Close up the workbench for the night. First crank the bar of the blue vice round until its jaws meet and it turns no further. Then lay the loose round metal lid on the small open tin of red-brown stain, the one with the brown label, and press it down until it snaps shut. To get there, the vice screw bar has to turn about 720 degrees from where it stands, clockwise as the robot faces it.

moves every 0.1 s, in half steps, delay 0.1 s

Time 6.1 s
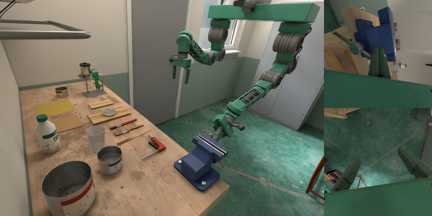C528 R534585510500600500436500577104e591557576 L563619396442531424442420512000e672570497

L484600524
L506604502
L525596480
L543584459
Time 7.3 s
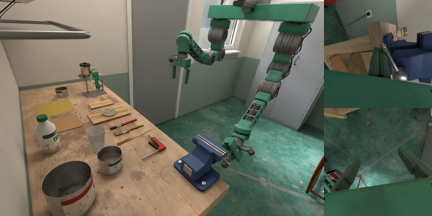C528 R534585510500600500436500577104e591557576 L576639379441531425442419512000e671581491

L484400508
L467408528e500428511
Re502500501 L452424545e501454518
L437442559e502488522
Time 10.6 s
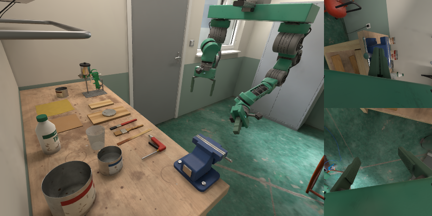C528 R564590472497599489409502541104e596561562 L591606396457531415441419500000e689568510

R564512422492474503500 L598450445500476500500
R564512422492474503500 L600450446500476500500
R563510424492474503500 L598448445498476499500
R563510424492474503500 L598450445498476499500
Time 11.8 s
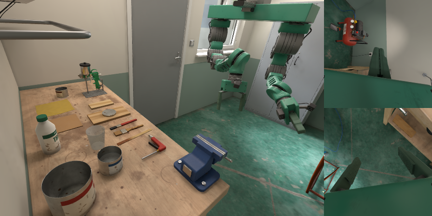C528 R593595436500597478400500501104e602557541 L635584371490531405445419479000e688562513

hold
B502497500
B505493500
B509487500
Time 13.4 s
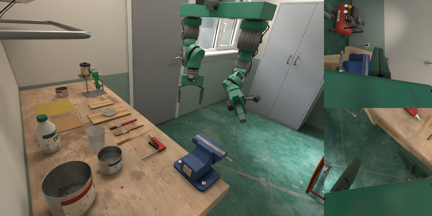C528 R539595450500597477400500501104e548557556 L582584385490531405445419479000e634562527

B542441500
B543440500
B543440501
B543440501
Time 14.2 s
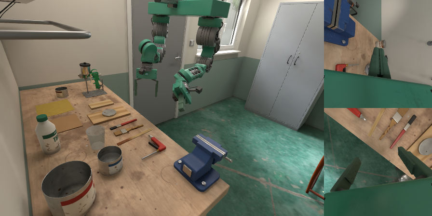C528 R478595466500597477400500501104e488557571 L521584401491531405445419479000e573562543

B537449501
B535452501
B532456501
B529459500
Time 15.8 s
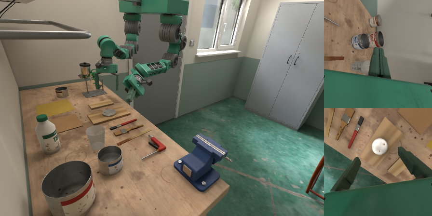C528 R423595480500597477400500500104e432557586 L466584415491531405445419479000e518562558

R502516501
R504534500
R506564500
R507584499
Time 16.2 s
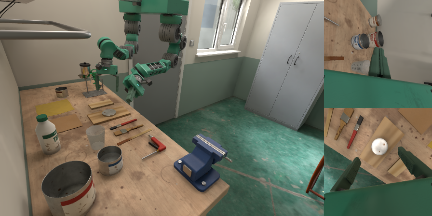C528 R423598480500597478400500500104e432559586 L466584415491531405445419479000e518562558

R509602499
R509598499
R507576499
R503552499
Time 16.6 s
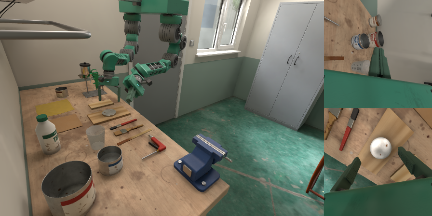C528 R425616480500598478400500500104e433565588 L466584415491531405445419479000e518562558

R501526498
hold
hold
hold
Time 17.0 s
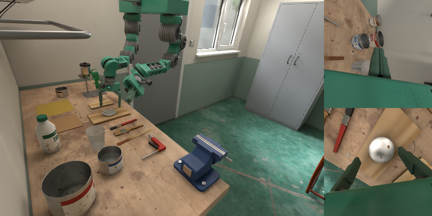C528 R425623480500597477400500500104e433567588 L466584415491531405445419479000e518562558

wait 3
R494514498
R488528497
R486538497
R489538495
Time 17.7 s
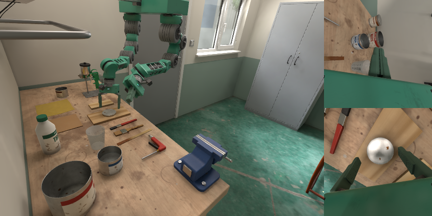C528 R424627480500597478400500500104e433567588 L466584415491531405445419479000e518562558

R493538497
R496534498
R498524499
R500518500
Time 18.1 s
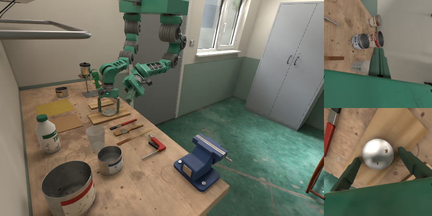C528 R423634479500597478400500500104e432568587 L466584415491531405445419479000e518562558

hold
hold
hold
R500500500500502500460
R500500500500502500460
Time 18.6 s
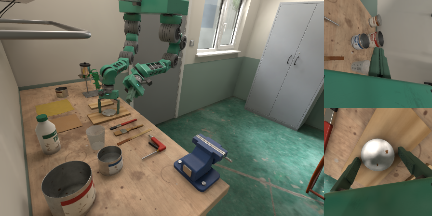C528 R423636479500597477400500500104e432569587 L466584415491531405445419479000e518562558

R500500500500500500460
hold
hold
R500500500500500500462
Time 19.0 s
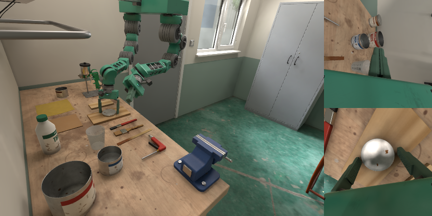C528 R423636479500597477400500501096e432569587 L466584415491531405445419479000e518562558

hold
hold
hold
hold
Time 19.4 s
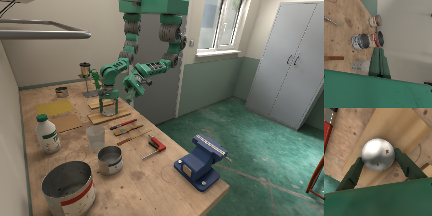C528 R423636479500597477400500501084e432569587 L466584415491531405445419479000e518562558

hold
hold
R500494500
R500482500
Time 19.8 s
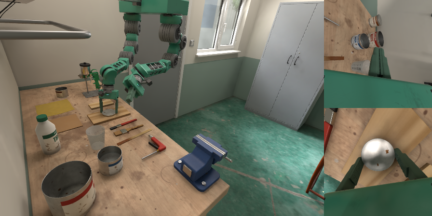C528 R423636479500597478400500501084e432569587 L466584415491531405445419479000e518562558

R501466498
R501450498
R500442500
R500442500
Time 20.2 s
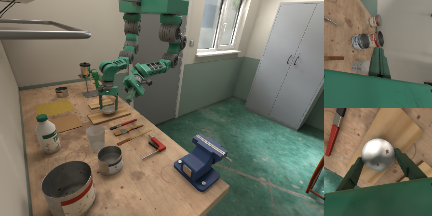C528 R423628479500597477400500501084e432568587 L466584415491531405445419479000e518562558

R499456502
R500476500
hold
hold
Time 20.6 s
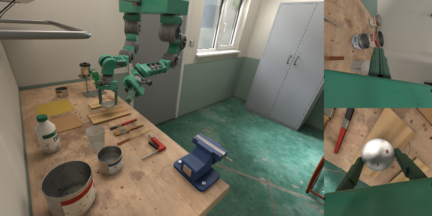C528 R423621479500597478400500501084e432566587 L466584415491531405445419479000e518562558

hold
R490494503
R478488506500502500500
R457478515500504500500e487494512 Le500502500
R442470522500504500500
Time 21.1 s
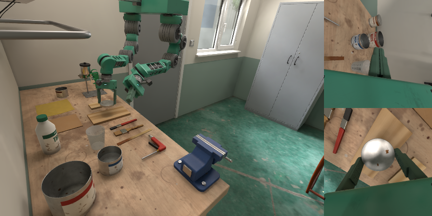C528 R420619480500597477400500502084e431566587 L466584415491531405445419479000e518562558

R422458529500506500500
R408452534500508500500
R401446537502508501500
R401446537502508501500
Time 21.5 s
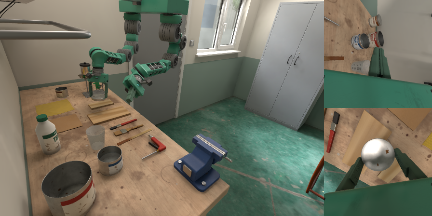C528 R404610486499597477400500506084e427565591 L466584415491531405445419479000e518563558

R399446537502508501500
R399446537500508500500
R399446537500508500500
R399446537500508500500
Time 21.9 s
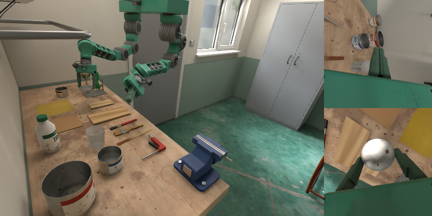C528 R384600494498597477401500511084e420563593 L466584415491531405445419479000e518563558

R399444537502508501500
R399446537502508501500
R399444537500508500500
R401446537500508500500
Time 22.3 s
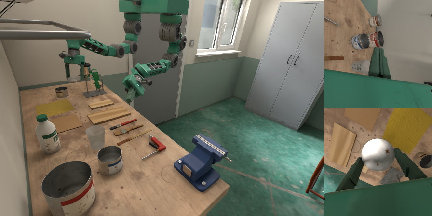C528 R364589502496597478401500517084e412558594 L466584415491531405445419479000e518563558

R401446537500508500500
R401448537502508501500
R404460539501508503500
R414478543499508502500
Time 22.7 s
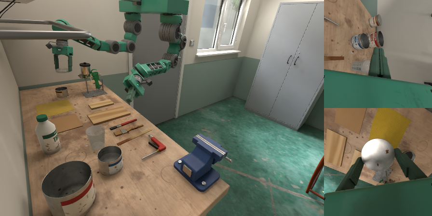C528 R344578510496598478402500522084e403551594 L466584415491531405445419479000e518563558

R427510546500508500500
R439536549500508500500
R452568554500508500500
R461586558500508500500
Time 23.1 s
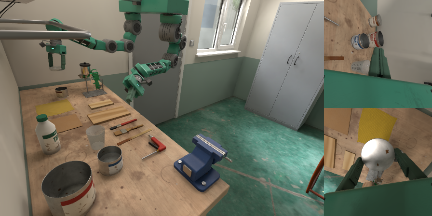C528 R330581519494597478404500527084e396550597 L466584415491531405445419479000e518563558

R465598559500508500500
R467594556500508500500
R472584549499506502500
R477570540499506502500
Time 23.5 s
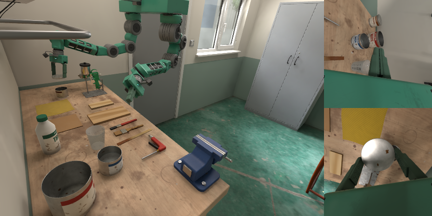C528 R324600531493597479405501533084e397560604 L466584415491531405445419479000e518563558

R484550530
R488532519500502500500
R493514508500502500500
hold
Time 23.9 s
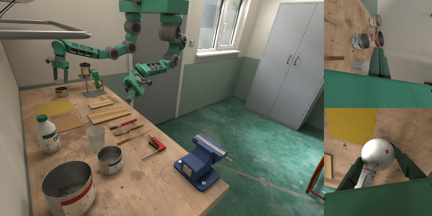C528 R321609537492597479406500535084e398565608 L466584415491531405445419479000e518563558

hold
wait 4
R493512508
R482522517
R478532521
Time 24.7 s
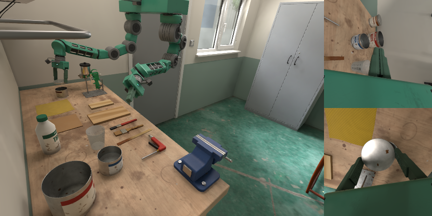C528 R320610537492597479406500535084e398565608 L466584415491531405445419479000e518563558

R479530520
R485532516
R488530513
R493526508
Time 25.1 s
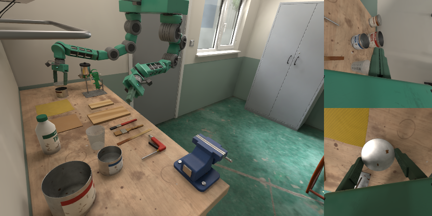C528 R316616541492597479406500535084e397567610 L466584415491531405445419479000e518563558

R494524504
R497520501
R499520502
R502518501
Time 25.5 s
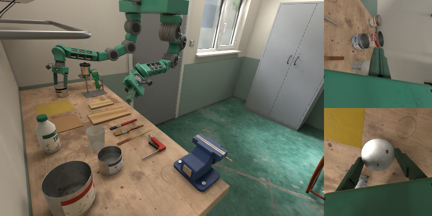C528 R315621542492597479406500535084e396568611 L466584415491531405445419479000e518563558

R500518500
R498516499
R500514500
R500510500
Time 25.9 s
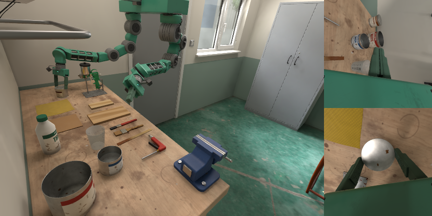C528 R315625542492597479406500535084e397569611 L466584415491531405445419479000e518563558

hold
hold
hold
hold
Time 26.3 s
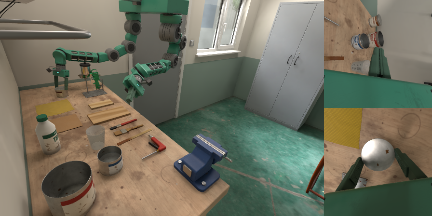C528 R315626542492597479406500535084e397569611 L466584415491531405445419479000e518563558

R502508501
R502514501
R503522503
R505528504
R505530504
R505532504
hold
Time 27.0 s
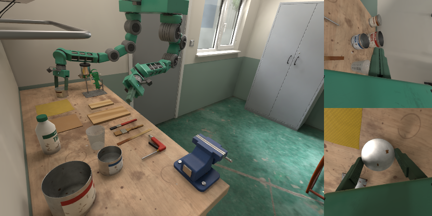C528 R315626542492597478406500535084e397570611 L466584415491531405445419479000e518562558

hold
hold
R503518503
R501506503
R501496503
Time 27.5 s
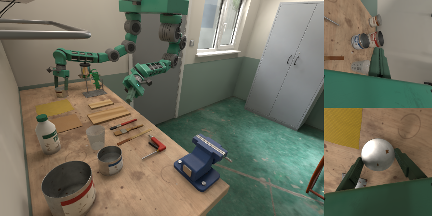C528 R315626542492597478406500535084e397570611 L466584415491531405445419479000e518563558

R499490502
R498488499
hold
hold
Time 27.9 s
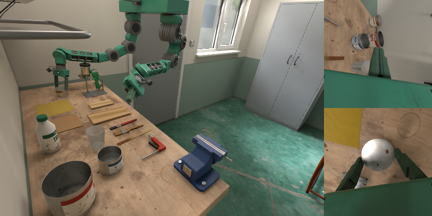C528 R315625542492597479406500535084e397569611 L466584415491531405445419479000e518563558

hold
hold
hold
R500504500
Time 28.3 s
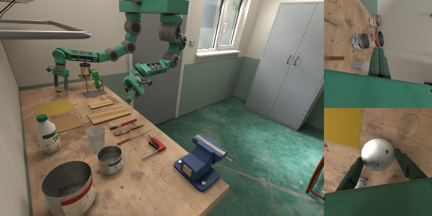C528 R315625542492597479406500535084e397569611 L466584415491531405445419479000e518563558

R500508500
R500510500
R498506499500500500520
hold
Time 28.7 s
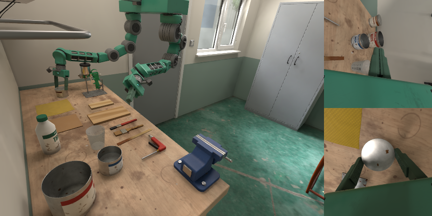C528 R315626542492597479406500535084e397569611 L466584415491531405445419479000e518563558

hold
hold
hold
hold
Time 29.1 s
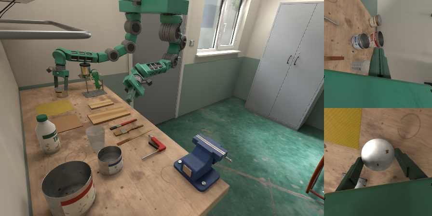C528 R315627542492597479406500535087e397569611 L466584415491531405445419479000e518563558

R500500500
hold
hold
R500492500
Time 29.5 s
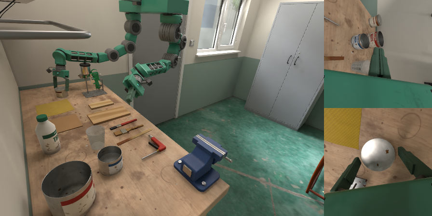C528 R315627542492597479406500535104e396569611 L466584415491531405445419479000e518563558

R502480501
R502458505
R503438510
R504420517
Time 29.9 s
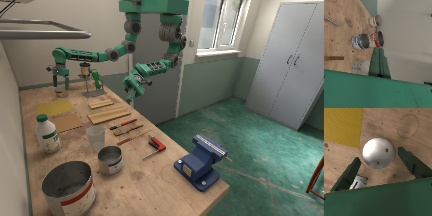C528 R315623542492597479406500535104e397569611 L466584415491531405445419479000e518563558

R506410522
R507406525
R508414523
R506430517
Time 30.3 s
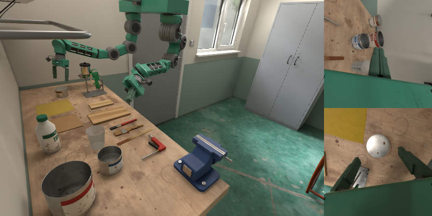C528 R316606546492597478406500535104e397566612 L466584415491531405445419479000e518563558

R506454513
R503478508
R501492503
hold
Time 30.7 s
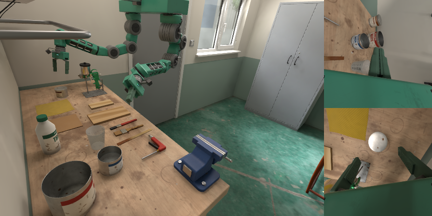C528 R317595549492597479406500535104e397563613 L466584415491531405445419479000e518563558

hold
hold
hold
hold
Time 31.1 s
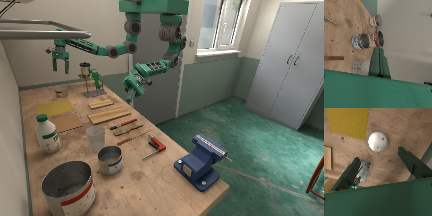C528 R317595549492597479406500535104e397563613 L466584415491531405445419479000e518563558

hold
hold
hold
hold
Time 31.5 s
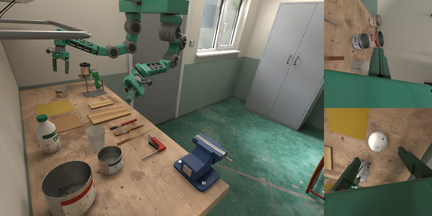C528 R317595549492597479406500535104e397563613 L466584415491531405445419479000e518563558

hold
hold
hold
hold
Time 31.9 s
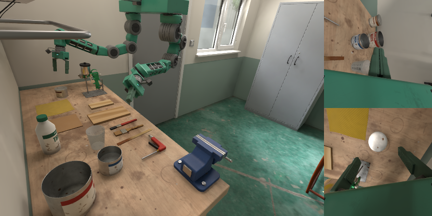C528 R317595549492597479406500535104e397563613 L466584415491531405445419479000e518563558

done
